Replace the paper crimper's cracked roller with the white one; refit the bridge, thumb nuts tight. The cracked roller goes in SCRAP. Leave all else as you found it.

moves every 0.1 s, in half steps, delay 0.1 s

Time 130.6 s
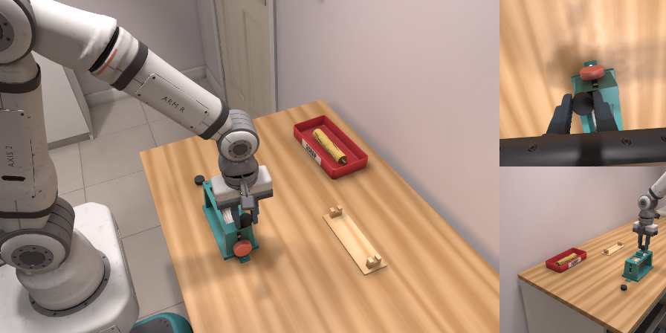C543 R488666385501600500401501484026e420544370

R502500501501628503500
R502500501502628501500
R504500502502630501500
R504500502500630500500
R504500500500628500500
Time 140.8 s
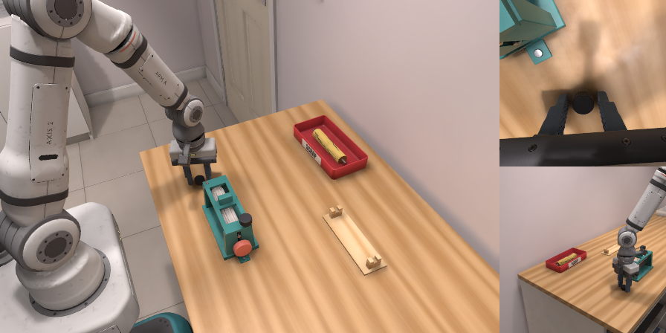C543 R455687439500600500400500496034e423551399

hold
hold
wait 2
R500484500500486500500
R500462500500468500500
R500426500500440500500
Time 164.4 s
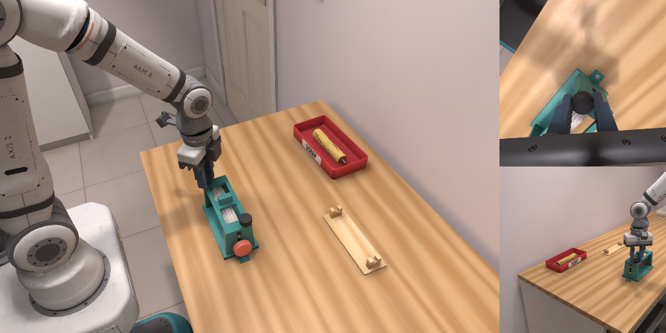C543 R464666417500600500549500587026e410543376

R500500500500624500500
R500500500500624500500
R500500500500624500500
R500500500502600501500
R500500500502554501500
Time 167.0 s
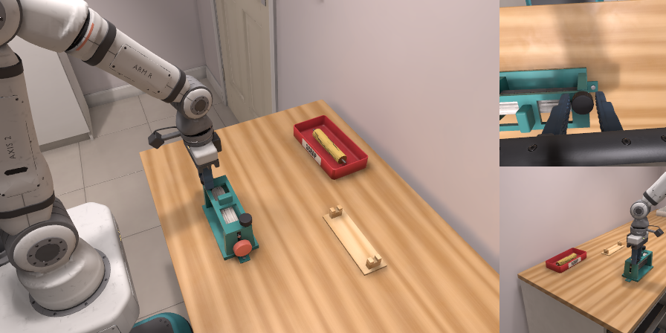C543 R464666417500600501449499586033e410543376

R500500500501376498500
R500498500500376500500
R500498500498376499500
R500500500498376499500
R498500499501374498500
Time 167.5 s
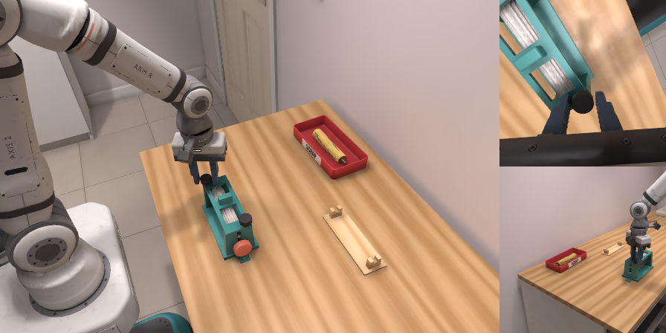C543 R464665417500600501400500497033e410543376

R500500500500374500500
R501500498500376500500
R500500500500376500500
R500500500501376498500
R500500500501376498500
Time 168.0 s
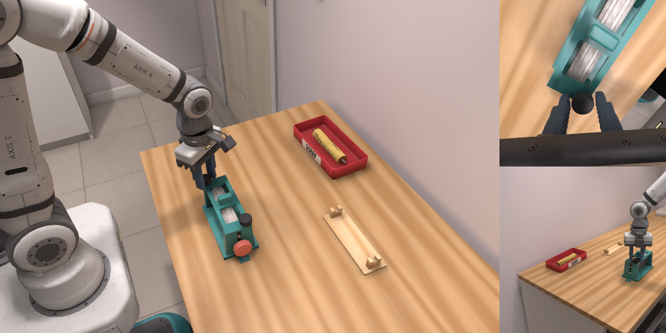C543 R464666417500600501456501410033e410543376

R500500500500402500467
R500500500500446500500
hold
hold
R500500500500528500500
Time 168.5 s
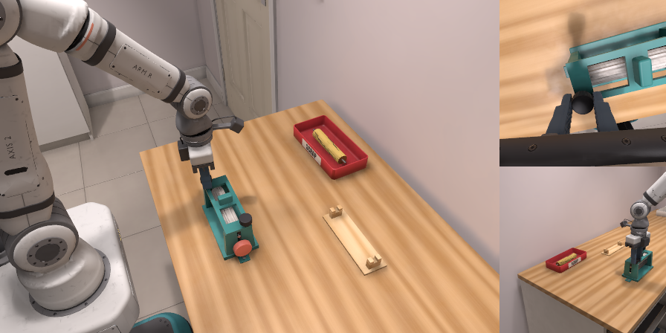C543 R464666417500600501521501402026e410543376

R500500500500574500500
R500500500500612500500
R500500500500626500500
R500500500500628500500
R500500500502628501500
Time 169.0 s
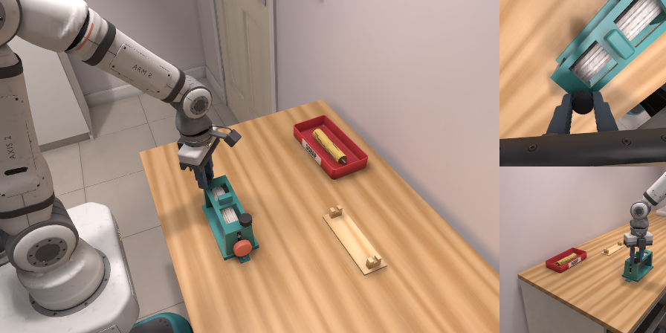C543 R464666417501600501458501409026e410543376

R500500500502628501500
R500500500502628501500
R500500500500630500500
R500500500499630502500
R500500500501628503500
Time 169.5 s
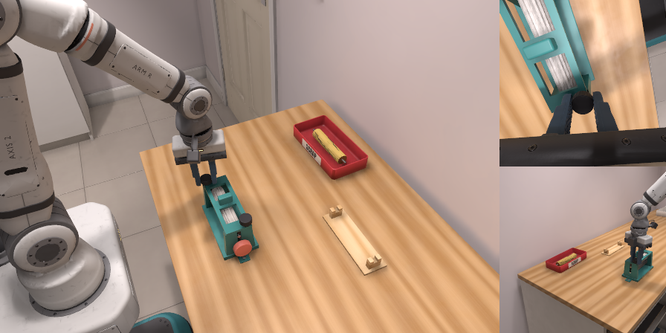C543 R464666417501600501400501498026e410543376

R500500500502628501500
R500500500502628501500
R500500500501628503500
R500500500501628503500
R500500500502630501500
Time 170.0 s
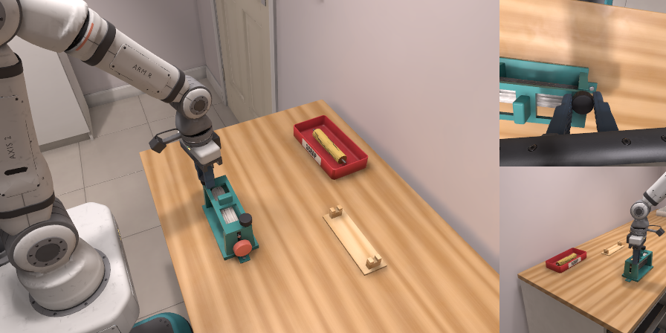C543 R464666417501600500453500588026e410543376

R500500500502630501500
R500500500502628501500
R500500500502628501500
R500500500500628500500
R500500500500628500500
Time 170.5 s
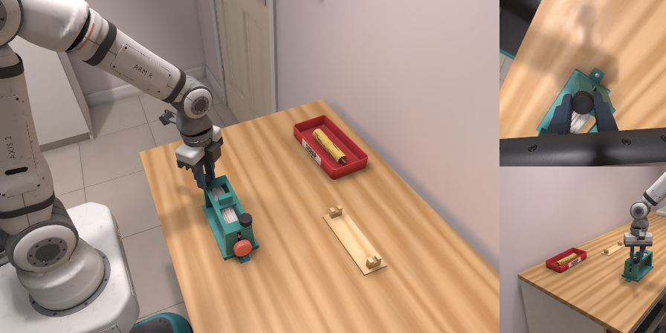C543 R464666417500600500558500581026e411543376

R500500500500628500500
R500500500500628500500
R500500500500630500500
R500500500500604500500
R500500500500556500500
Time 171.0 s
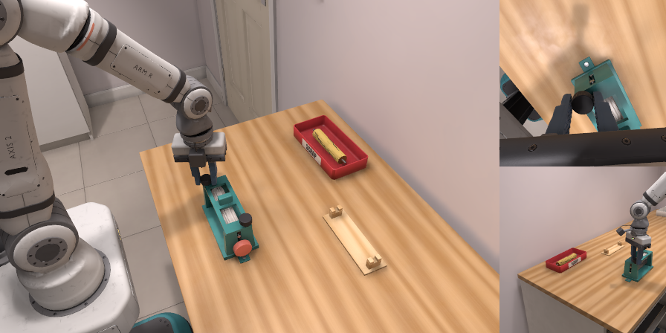C543 R464666417500600500599500485027e410543376

hold
R500500500500506500500
hold
hold
R500500500500522500500
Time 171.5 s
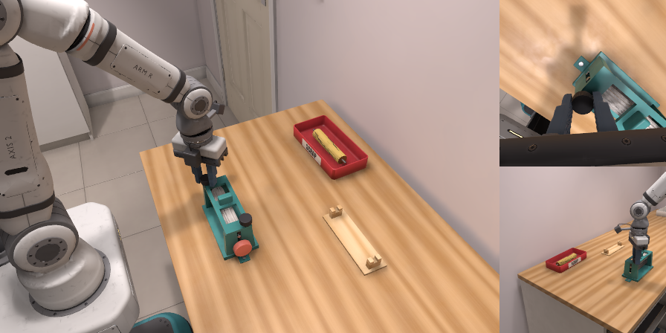C543 R464666417500600500592500462026e410543376

R500500500500538500500
R500500500500534500500
hold
hold
hold
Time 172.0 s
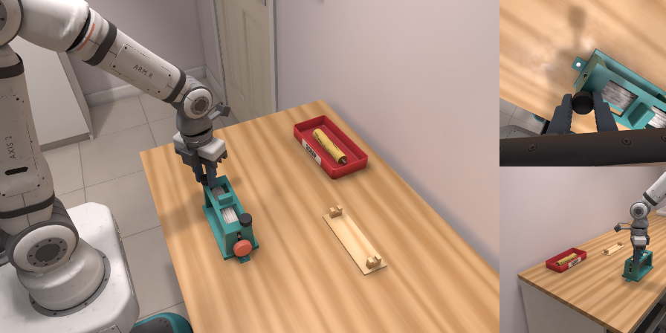C543 R464666417500600500584500446026e411543376

R500500500500502500510
R500500500500502500507
hold
hold
R500498500500476500500
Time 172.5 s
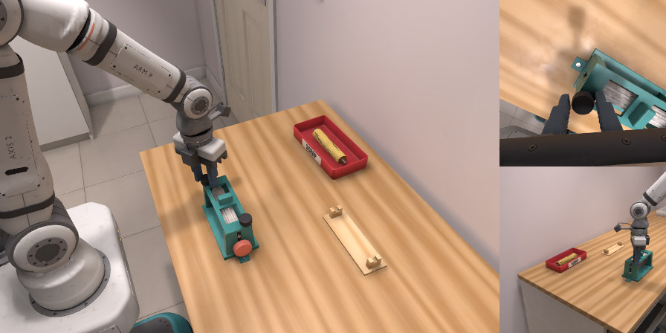C543 R464666417500600500584500445033e411543376

R500498500500430500500
R500498500500392500500
R500500500500378500500
R500500500500402500467
R500500500500448500500
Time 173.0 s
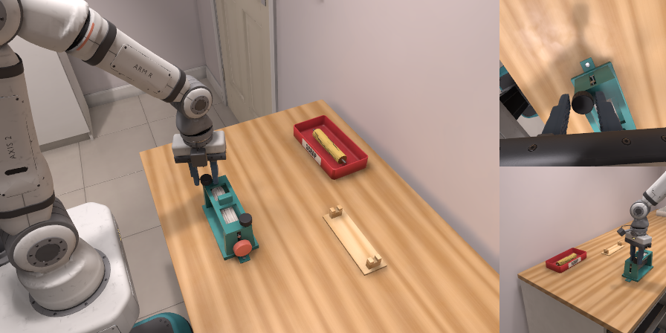C543 R464666417500600500599500514033e410543376

R500500500502484501500
hold
hold
hold
R500500500500526500500
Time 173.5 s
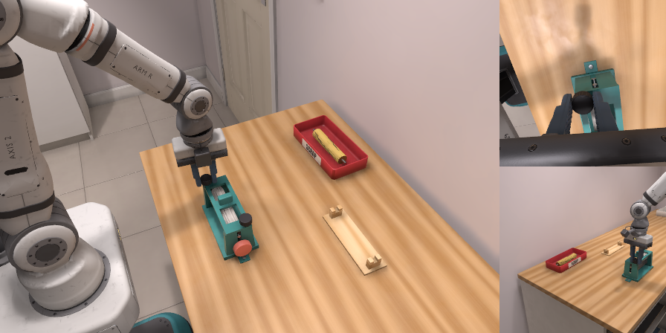C543 R464666417500600501596500527026e410543376

R500500500500572500500
R500500500500608500500
R500500500500622500500
R500500500500600500500
R500500500499556502500
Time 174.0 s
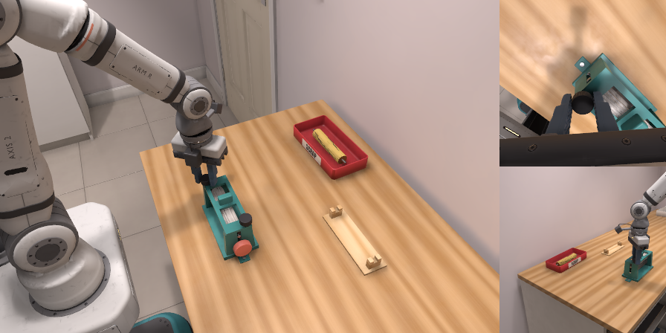C543 R464666417501600501591500458026e410543376

hold
R500500500500506500500
hold
hold
R500500500500502500510
R500500500500502500508
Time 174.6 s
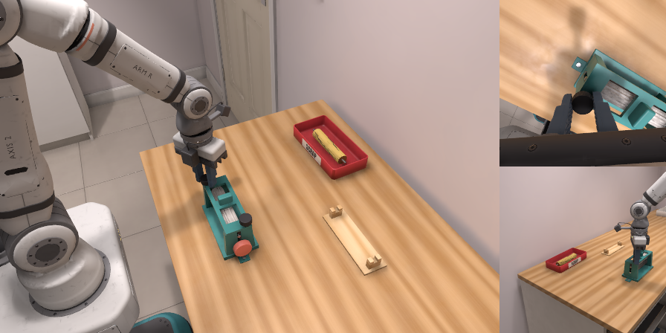C543 R464666417500600501584500446026e410543376

hold
hold
R500496500500502500540
R500482500500500500540
R500462500500500500540
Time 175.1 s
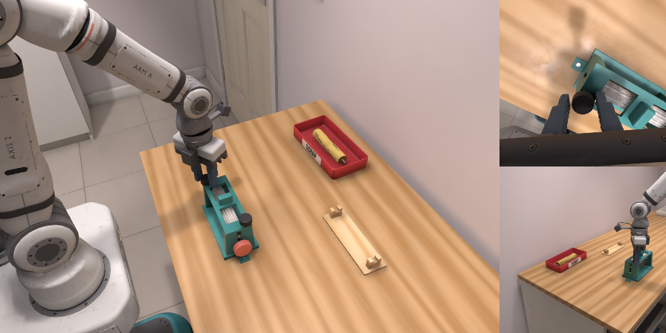C543 R464665417500600501584500445038e410543376

R500426500500500500540
R501396498500500500540
R501380498500500500540
R499384497500500500540
R500410500500500500532
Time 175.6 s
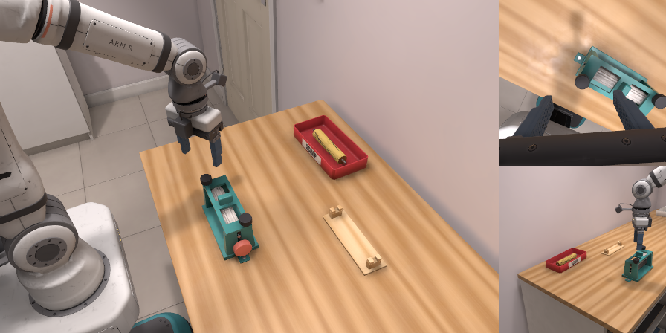C543 R464643417501600501584500445083e400541368

R500440500
R500472500
hold
hold
R500500500
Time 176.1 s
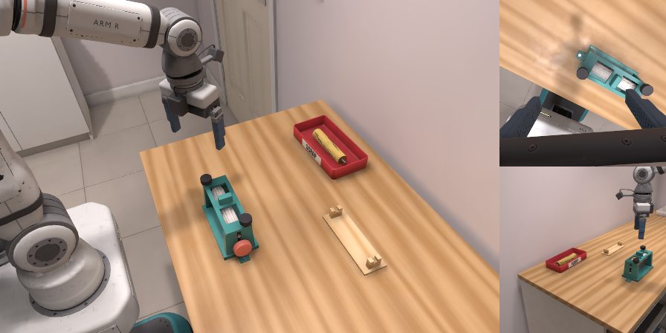C543 R464632417501600501584500445110e394541364

hold
hold
hold
hold
hold
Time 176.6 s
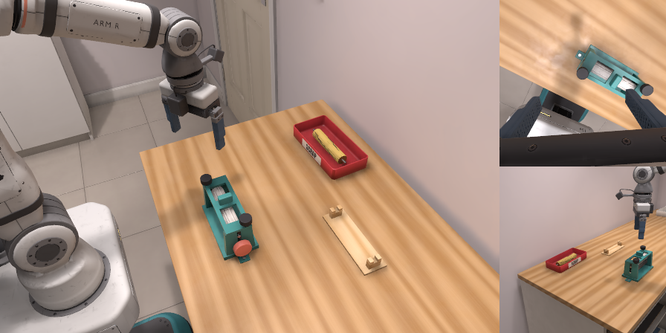C543 R464632417501600501584500445110e394541364

hold
hold
hold
hold
hold
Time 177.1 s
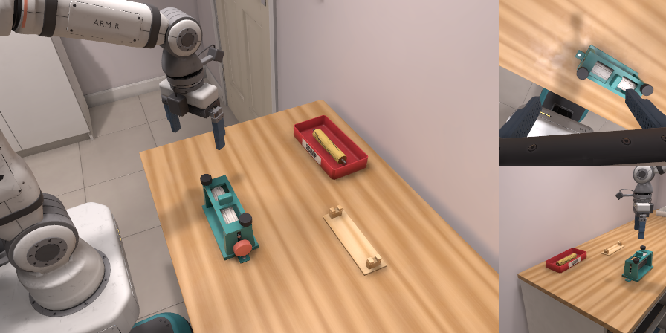C543 R464632417501600501584500445110e394541364

done
